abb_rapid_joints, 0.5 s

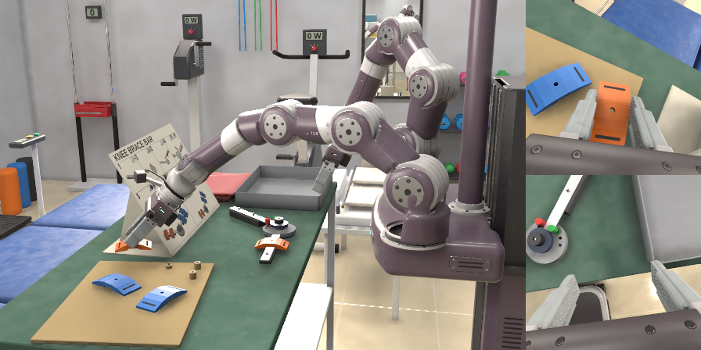R joints 45 -19 54 116 59 20 80, 320 -354 113, 42 -1 -91, 0 -100 0, 94. L joints -17 50 29 46 123 -31 83, 709 92 86, 64 26 -72, 38 -93 1, 43. Torso joints 671. Base. Camera 89 1379 614, 22 -94 -26, -98 -22 -2
T_ROB_R: MoveAbsJ [45.0,-18.7,53.6,115.8,59.3,20.2,80.3], vmax, fine, tool0;
T_ROB_R: g_MoveTo 94.0;
T_ROB_L: MoveAbsJ [-16.9,49.6,29.2,45.9,123.1,-31.2,83.2], vmax, fine, tool0;
T_ROB_L: g_MoveTo 42.8;
Set_torso [670.7];
Set_base [0.0,0.0,0.0];

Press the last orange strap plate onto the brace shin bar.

T_ROB_R: MoveAbsJ [45.0,-18.7,53.5,115.8,59.3,20.2,80.4], vmax, fine, tool0;
T_ROB_L: MoveAbsJ [-23.0,23.9,50.4,59.7,107.5,-27.2,101.2], vmax, fine, tool0;
T_ROB_L: g_MoveTo 34.8;
Set_base [-0.1,0.0,0.0];
